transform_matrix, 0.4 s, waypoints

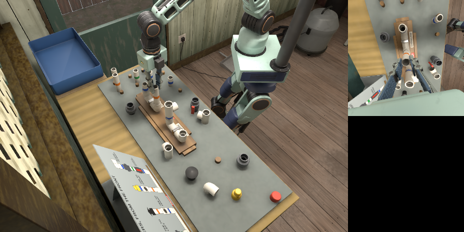R 469 281 196, 1 1 -100, -73 -69 -1, 25. Base. Camera 362 1001 926, 3 -61 -79, -100 -3 -1
matrix: 0.686 -0.727 0.008 0.469 -0.727 -0.686 0.008 0.281 0.000 -0.012 -1.000 0.196; gripper: 0.025
base: 0.000 0.000 0.000

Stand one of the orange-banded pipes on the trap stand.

matrix: 0.686 -0.727 -0.001 0.468 -0.727 -0.686 0.004 0.281 -0.004 -0.002 -1.000 0.174; gripper: 0.000
